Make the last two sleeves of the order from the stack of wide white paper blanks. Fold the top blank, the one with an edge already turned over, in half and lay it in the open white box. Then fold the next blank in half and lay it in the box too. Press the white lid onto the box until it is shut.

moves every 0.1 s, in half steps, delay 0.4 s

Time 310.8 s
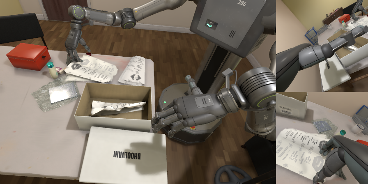C548 R424647454522597508455517413076t512491647i525584649m505585649r485582644l467582631e490612516 L536609316482598500598518501083t646476550i525376648m505375649r485375645l468417630e627621327

R549452427518498498500
R544458438516498498500
R535468451511498498500
R524480472
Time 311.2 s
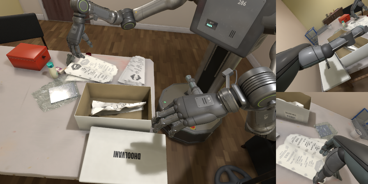C548 R431637447518597516455522414076t512491647i525584649m505585649r485582644l467582631e490612513 L536609316482598500598518501083t646476550i525376648m505375649r485375645l468417630e627621327

hold
hold
hold
L502498501
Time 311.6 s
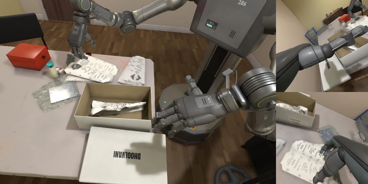C548 R438630437518595524456530415076t512491647i525584649m505585649r485582644l467582631e490611500 L536609316482598500598518501083t646476550i525376648m505375649r485375645l468417630e627621327

hold
Lt494509524i500503501m500515501r500511501l505512499
Lm500518501r499518503l505514498
Lt493509523m499516502r497519503l505513497
Lt492508519m499518499r496519501l506513496
Lt491508518m500518498r498518500l507513495
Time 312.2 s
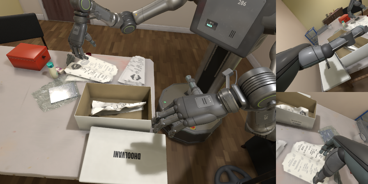C548 R439630436519595525456530415076t512491647i525584649m505585649r485582644l467582631e490610498 L536609316482598500598518501083t646476550i525376648m505375649r485375645l468417630e627621327

Lt491507516m501518497r500518499l507512495
Lt490507516m501517496r502518497l507512494
Lt489506515m501517495r502517496l508511493
Lt489506514m501516494r502517495l508511493
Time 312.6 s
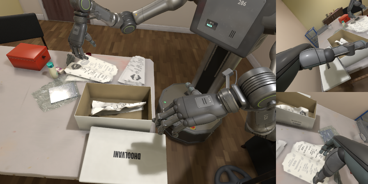C548 R439630436519595524456530415076t512491647i525584649m505585649r485582644l467582631e490610498 L536609316482598500598518501082t638487578i525378649m504396651r482396648l469433628e627621327

Lt489505513m501515493r502516494l508511492
Lt487506513m500515492r502516493l509510492
Lt486506512m500514491r502515492l508510491
Lt485505512m500513490r502514491l505509490
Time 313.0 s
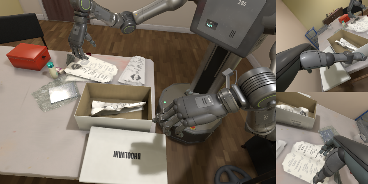C548 R439630436519595524456530415076t512491647i525584649m505585649r485582644l467582631e490610498 L536609316482598500598518501080t625497600i525378649m505419646r483419645l469447623e627621327

Lt484504512m500512490r502513491l504508491
L501498503t483504512m500512489r502513490l503505492
L490502518499502497500t482504511m500511489r502512489l503502494
L477506538t482503509m500510488r502511489l502501495
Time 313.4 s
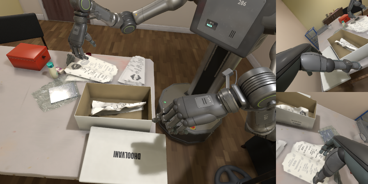C548 R439630436519595524456530415076t512491647i525584649m505585649r485582644l467582631e490610498 L536609316482598500598518501077t609504616i525378649m506439636r486440636l476459613e627621327

L458514566499504494500t482502508m501509488r501510488l501500495
L441520588500504493500t481501508m501508487r501509488l501500495
L430522603500506490500t476501508m501507487r501508487l500500496
L429524609500506490500t474501507m500505488r501507487l500500495
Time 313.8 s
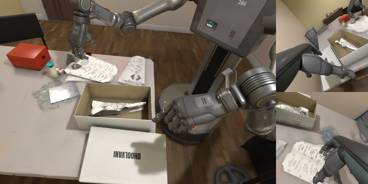C548 R439630436519595524456530415076t512491647i525584649m505585649r485582644l467582631e490610498 L536609316483598500598517501075t588509631i525378649m506454622r488456624l481467603e626621328

L429524609500506490500t478501505m500502491r501504489l500500495
L430524607498506492500t478500503m500500493r500502491l500500496
L430524607498506492500t478499502m500499495r500501493l500499496
L430526607498506492500t479498501m500498495r500500493l500499496
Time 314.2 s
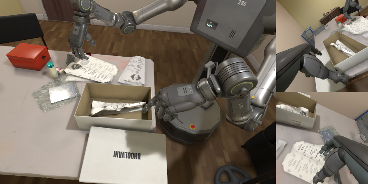C548 R438630436519595525456530415076t512491647i525584649m505585649r485582644l467582631e490610498 L526613330487599500599513498072t563511642i525378649m507465606r490468609l482467596e613625340

L430524607500506490500t485498500m500498495r500500494l500499496
L432522604498506492500t492499500m500498495r500499494l500499496
L445518588500506493500m500498496r500499495l500499496
L458514568499504494500m500497496r500498495l500499496
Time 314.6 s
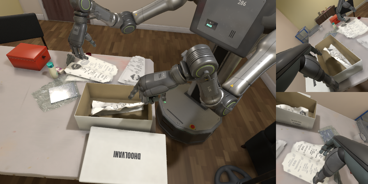C548 R438630436519595524456530415076t512491647i525584649m505585649r485582644l467582631e490610498 L514618348493600500600507495072t533512647i525378649m507466596r491472599l481468589e597628360

L477508538m500497496r499498495l499499496
L490502518m500497496r499498495l499498496
Lm500497496r499498495l499498496
L503498499m500497496r500498495l500498496
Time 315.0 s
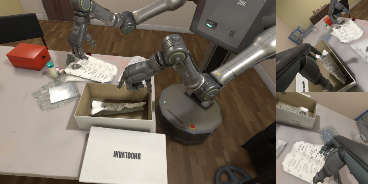C548 R438630436519595524456530415076t512491647i525584649m505585649r485582644l467582631e490610498 L502622367499600500600501491071t518510648i525378649m507464589r491471592l480466582e586626379

Lm500497496r500498496l500498496
Lm500497496r500497496l500498496
Lm500497496r499497496l499498496
Lm500496497r499497496l499498496
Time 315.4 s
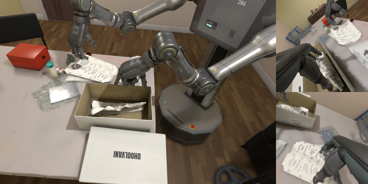C548 R438630436519595524456530415076t512491647i525584649m505585649r485582644l467582631e490610498 L499623372500600500600500490073t518510648i525378649m507460584r490469586l479464577e584625384

L504498498m500496497r499497496l499497497
Lr499497496l499497497
Lr499497496l499497497
Lr500497497l499497497
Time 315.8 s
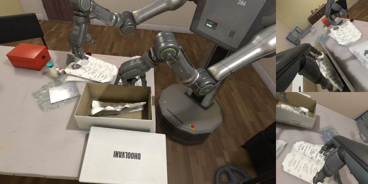C548 R438630436519595524456530415076t512491647i525584649m505585649r485582644l467582631e490610498 L499623371500600500600500490075t518510648i525378649m507456579r490466581l478461572e584625383

Lr500496497l499497497
Lr500496497
Lr499496497l500499499
L494502498504498501500r499497497
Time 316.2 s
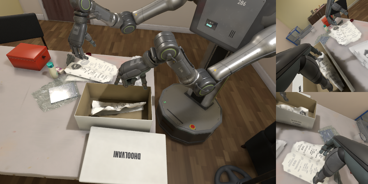C548 R438630436519595524456530415076t512491647i525584649m505585649r485582644l467582631e490610498 L499623371500600500600500490077t518510648i525378649m507452576r489462576l476458567e584625383

L481512497512492501500
L465526495519486501500
L452536492523480501500
L450544492525480502500
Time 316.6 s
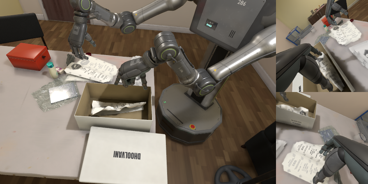C548 R438630436519595524456530415076t512491647i525584649m505585649r485582644l467582631e490610498 L499623371500600500600500490077t518510648i525378649m507452576r489457571l475455564e584625383

L453552495523480501500
L467560499518484502500
L482568502
L494572505
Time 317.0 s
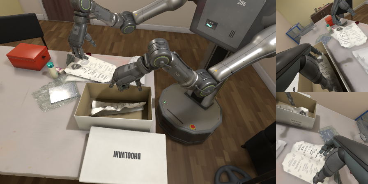C548 R438630436519595524456530415076t512491647i525584649m505585649r485582644l467582631e490610498 L492628371500599511600500499077t518510648i525378649m507452576r488456570l475455564e584624381

L500574507
L503564507
L504550505
L503536499
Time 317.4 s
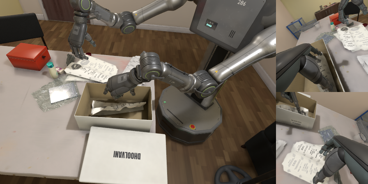C548 R438630436519595524456530415076t512491647i525584649m505585649r485582644l467582631e490610498 L486639371498598521600500507077t518510648i525378649m507452576r488456570l475455564e585625380

L504528498
L503524495
L503522495
L502522494
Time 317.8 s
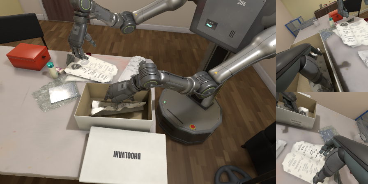C548 R438630436519595524456530415076t512491647i525584649m505585649r485582644l467582631e490610498 L486650372498598521600501507077t518510648i525378649m507452576r488456570l475455564e588629383

L503522495
L502518497
hold
L503504499
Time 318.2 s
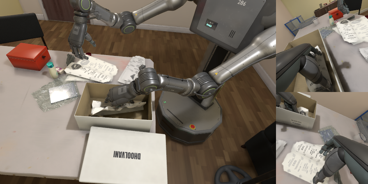C548 R438630436519595524456530415076t512491647i525584649m505585649r485582644l467582631e490610498 L486655371498598520600501507077t518510648i525378649m507452576r488456570l475455564e589631384

hold
hold
hold
hold
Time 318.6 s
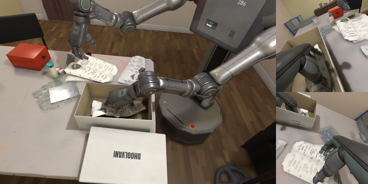C548 R438630436519595524456530415076t512491647i525584649m505585649r485582644l467582631e490610498 L486657371498598520600501507077t518510648i525379649m507452576r488456570l475455564e590632384

L504502498
L502504497
hold
L504504498
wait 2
L504484501
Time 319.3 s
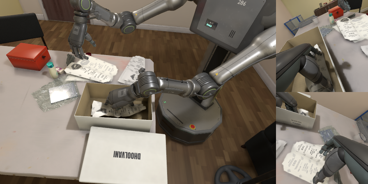C548 R438630436519595524456530415076t512491647i525584649m505585649r485582644l467582631e490610498 L486658370498598520600501507077t519511648i525379649m507452576r488456570l475455564e590631384

L502466501
L486456500502496501500
L468458498
L463478497500494500500
L470502494
L483520496
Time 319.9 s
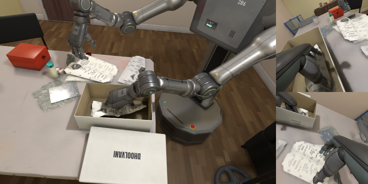C548 R438630436519595524456530415076t512491647i525584649m505585649r485582644l467582631e490610497 L486656370498598520600500507077t518510648i525379649m507452576r488456570l475455564e589631383

L493526496
L501528496
L503528495
L502520497
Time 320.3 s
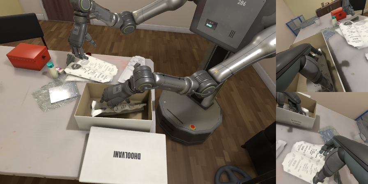C548 R438630436519595524456530415076t512491647i525584649m505585649r485582644l467582631e490610498 L480652370498598521599500510077t518510648i525379649m507452576r488456570l475455564e585625381

L503508499
L503488502
L501470503
L492456504
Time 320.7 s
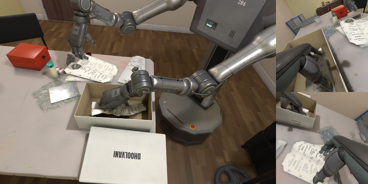C548 R438630436519595524456530415076t512491647i525584649m505585649r485582644l467582631e490610498 L479657369497598521599500510077t518510648i525378649m507452576r488456570l475455564e585626381

R503496499 L481452504
R503496499502500501500 L470466501
L464486500500498500500
L472506498
